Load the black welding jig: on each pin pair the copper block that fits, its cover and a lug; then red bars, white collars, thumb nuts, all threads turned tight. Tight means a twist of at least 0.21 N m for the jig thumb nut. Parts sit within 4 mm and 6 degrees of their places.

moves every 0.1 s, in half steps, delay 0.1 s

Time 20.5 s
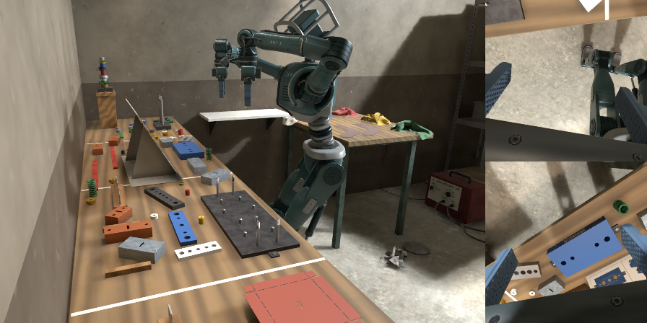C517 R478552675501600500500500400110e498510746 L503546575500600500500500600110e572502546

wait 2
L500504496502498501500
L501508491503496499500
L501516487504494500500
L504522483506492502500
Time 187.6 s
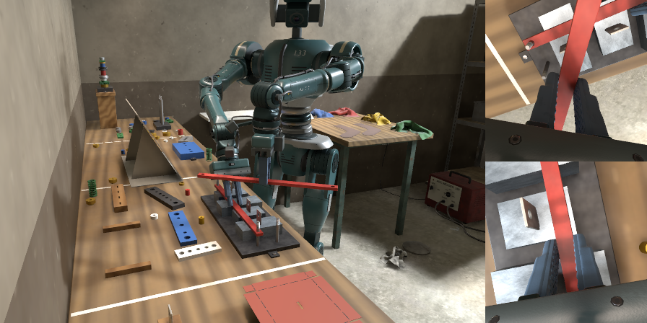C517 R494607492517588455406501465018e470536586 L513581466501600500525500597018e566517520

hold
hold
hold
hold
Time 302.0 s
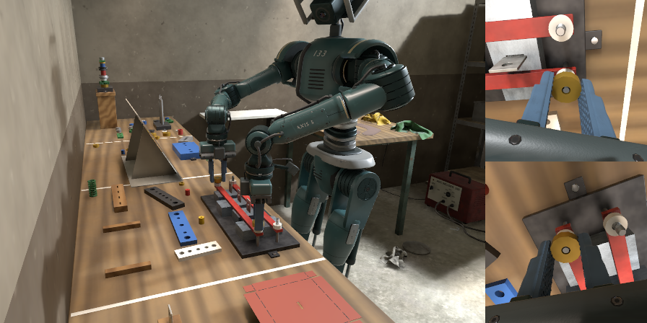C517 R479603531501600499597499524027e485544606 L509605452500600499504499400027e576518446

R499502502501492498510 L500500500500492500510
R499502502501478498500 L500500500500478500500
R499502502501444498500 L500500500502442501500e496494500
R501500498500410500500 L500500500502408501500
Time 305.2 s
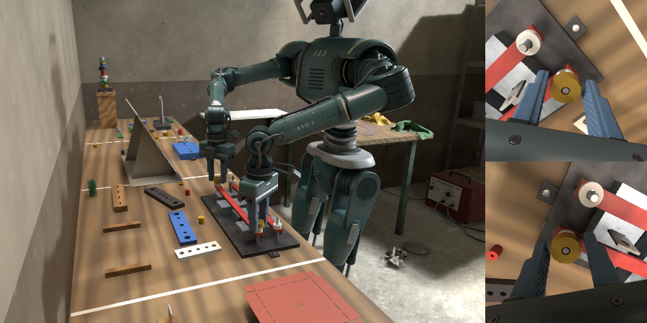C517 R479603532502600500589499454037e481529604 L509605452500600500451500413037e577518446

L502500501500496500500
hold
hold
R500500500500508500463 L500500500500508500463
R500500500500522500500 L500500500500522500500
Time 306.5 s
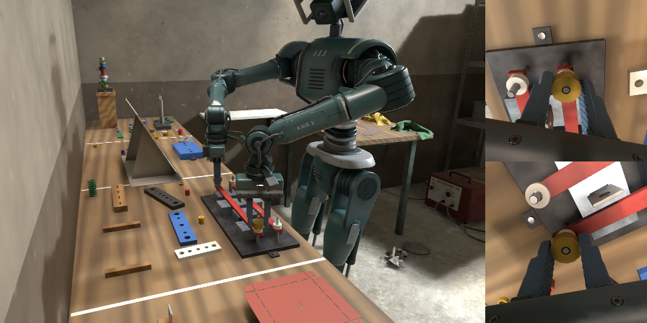C517 R479603532501600500500500400027e481531604 L509605452500600500400500508029e577518446

R501500498500610500500 L500502500500612500500e500500500
R501500498501610498500 L500502500502612501500
R501500498501610498500 L500502500500614500500
R501500498501610498500 L500502500500614500500e500496500
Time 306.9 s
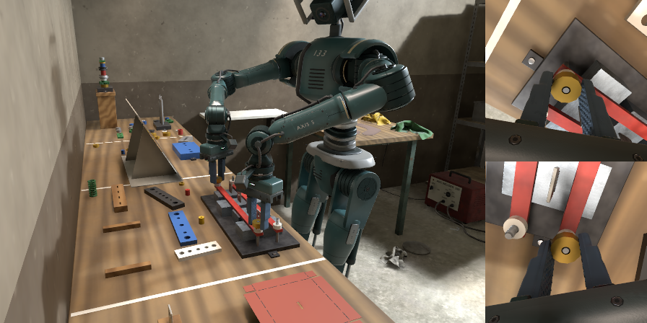C517 R479603532501600500422501437027e481533605 L509605452500600500445500583029e577518446

R499500497501612498500 L500502500500614500500
R499500497501612498500 L500502500500614500500
R499500497501610498500 L500502500500614500500
R499500497501610498500 L500502500500614500500e496494500
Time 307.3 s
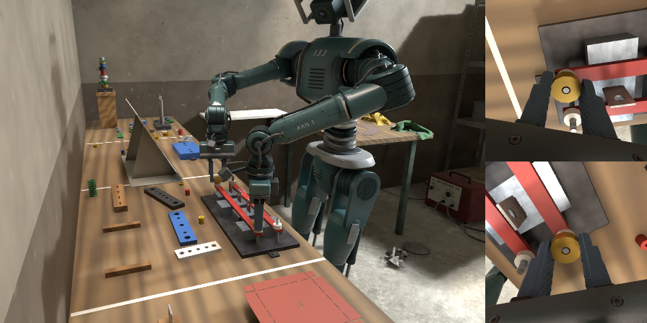C517 R479603532501600500401501511027e481534605 L509605452500600500523500597028e577518446

R499500497501610498500 L500502500500614500500
R499500497500610500500 L500502500500612500500
R498502496500610500500 L500502500502612501500
R497502498500612500500 L500500500500614500500e497498501
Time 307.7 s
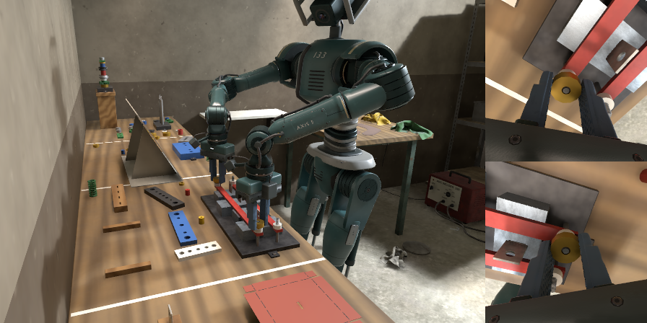C517 R480603532501600500430501571027e482537606 L509605452500600500581500559028e576518446

R497502498501612498500 L500500500500614500500
R498502499503612499500 L500500500500616500500
R498502499502612501500 L500500500500618500500
R497502501502614501500 L500502500500618500500e500498500
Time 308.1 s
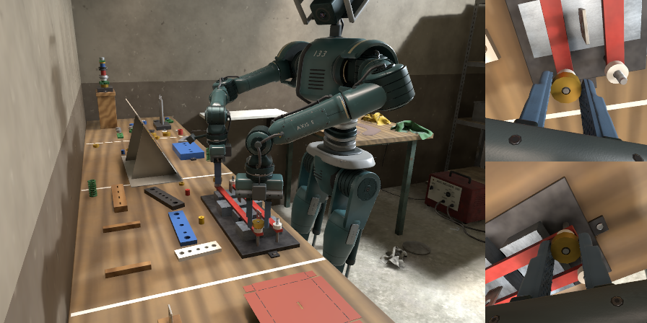C517 R480603532502600500510500600027e483539606 L509605452500600500597500474030e576518446

R497502501502614501500 L500502500502616501500
R500502500501614498500 L500500500500614500500
R501502498501614498500 L498500499500616500500e500498500
R500502500503606499500 L498500499502610501500
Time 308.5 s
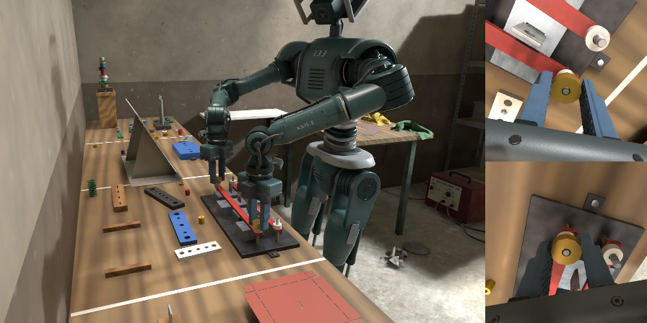C517 R479603532502600499577499563030e484542606 L509605452501600500547499412030e576518446

R500502500503568499500 L498500499502570501500
R500500500503530499500 L500500500500528500500
R500500500500508500500
hold
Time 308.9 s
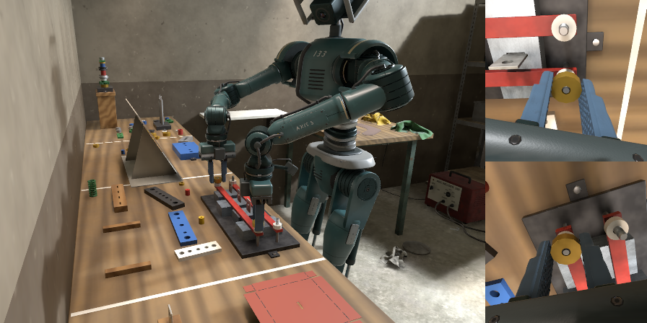C517 R479603531502600500596498528029e484544606 L509605452501600500509500400028e576518446

hold
R500500500500502500515 L500500500500502500516
hold
hold
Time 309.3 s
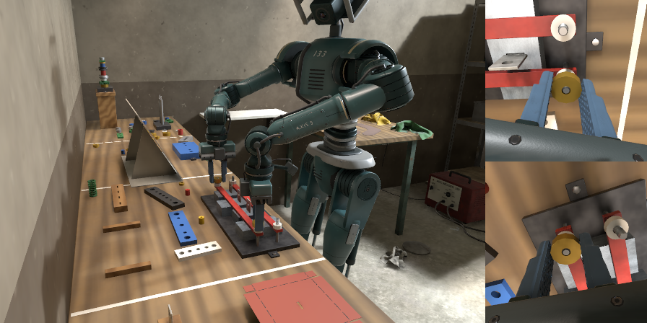C517 R479603532502600500596498528032e484544606 L509605452501600500508500400033e576518446

hold
R500498500 L500496500
R500490500 L500472500
R498478499 L501442498500498500500e515476495
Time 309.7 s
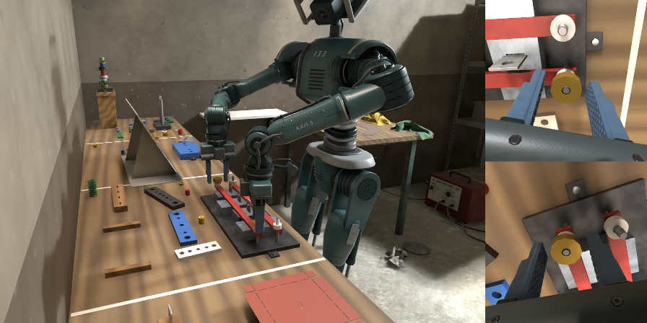C517 R479603532502600500596498527044e484544606 L509605452501600500507500400044e576518446

R500470500 L505414496500494500500e524468496
R500468500 L509398494500488500500e534466495
R500470500 L516392486500480500500e538468496
R499476502 L523394479498472499500
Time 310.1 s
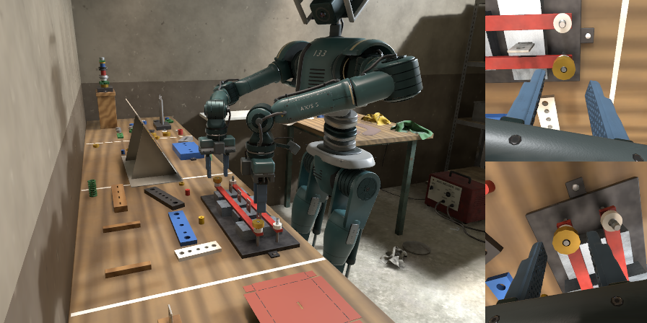C517 R479598531502600500596498527044e483541606 L509589451501600500512500401044e581512445

R500484500 L529404476501464498500
L531416474501460498500
R500500500 L531432474500460500500
L529442473500460500500
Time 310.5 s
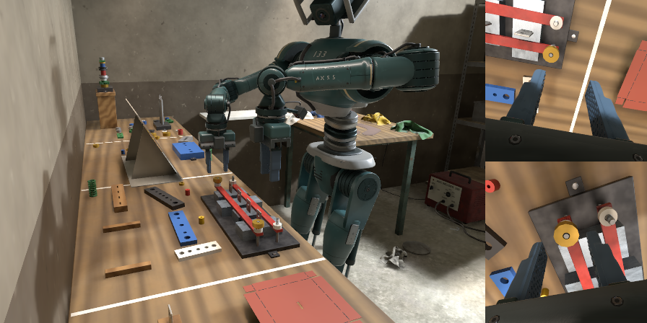C517 R479594532502600500596498527044e483540606 L516567446501600500539500408044e591508444

L532450473500460500500
L530456472500460500500
L530462472498460499500
L530466472501458498500
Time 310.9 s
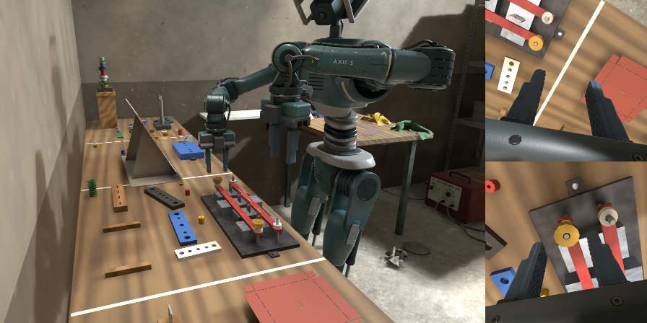C517 R479594532502600500596498527044e483540606 L521557441500600500561500420044e596507445

L531470474500460500500
L531472474500460500500
L532474473500460500500
L530478472500460500500
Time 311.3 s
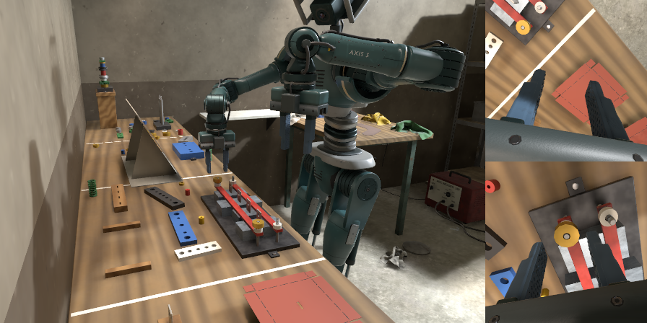C517 R479594532502600500596498527044e483540606 L528550435500600500583500445044e602508445

L530480472500460500500
L530482472501460498500
L530484472500460500500
L531486474498460499500
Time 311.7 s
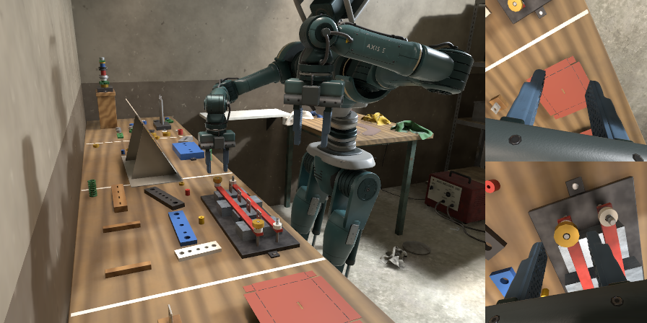C517 R479594532502600500596498527044e483540606 L534546429500600501595500468044e605509445

L532486473498458499500
L530488472500458500500
L530492472500460500500
L530494472500460500500
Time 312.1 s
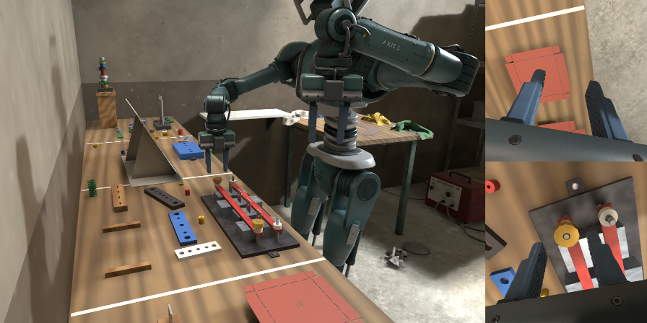C517 R479594532502600500596498527044e483540606 L541543423500600500600500501044e610511446

L530496472500460500500
L531498474500460500500
L531504474500462500500
L527510477500466500500
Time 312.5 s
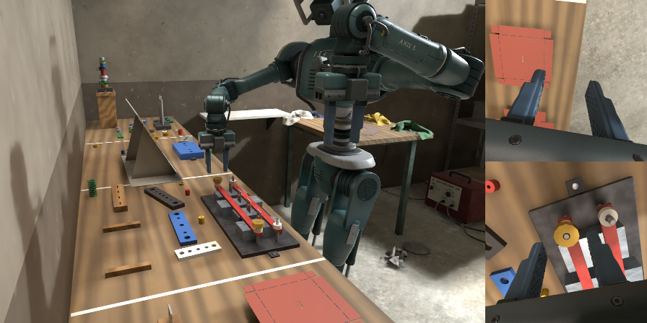C517 R479594532502600500596498527044e483540606 L547542418500600500597500526044e612512447

L514508485500478500500
L506504494
hold
hold
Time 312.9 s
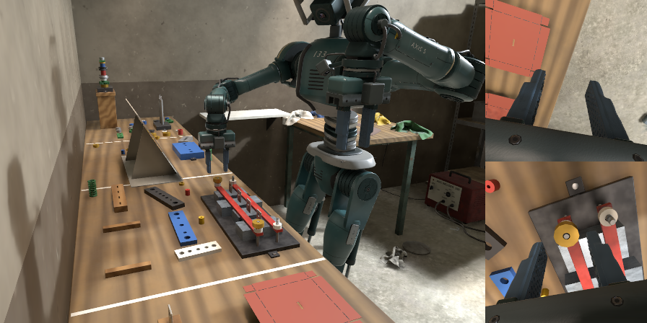C517 R479594532502600500596498527044e483540606 L551544415500600500591500542044e614513447

hold
B501498497
B503494491
B505489483
B507484476
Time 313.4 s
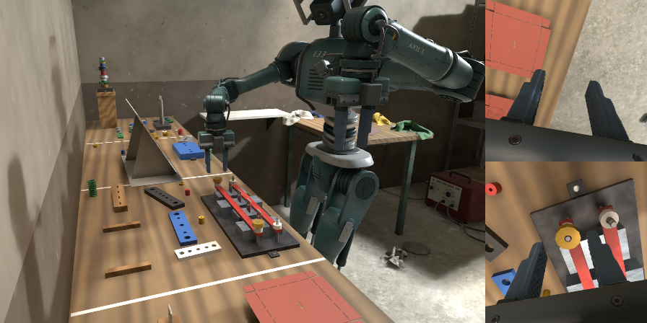C517 R477594534502600500597498526044e482540611 L547544416499600500592500540044e610513448

B509480470
B511476465
B512472459
B513468454
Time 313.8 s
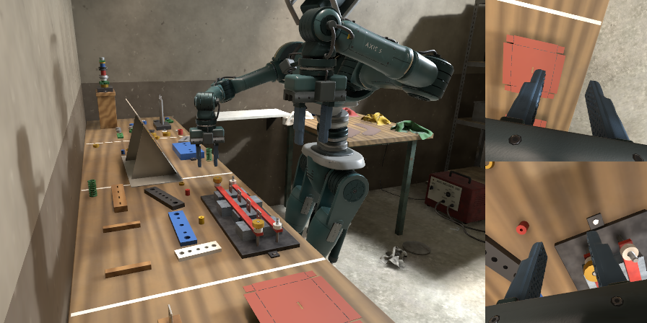C517 R467594551502600500599498517044e478540628 L526544427500600500595500532044e589513454

B514466450
B515464447
B515462444
B516460442
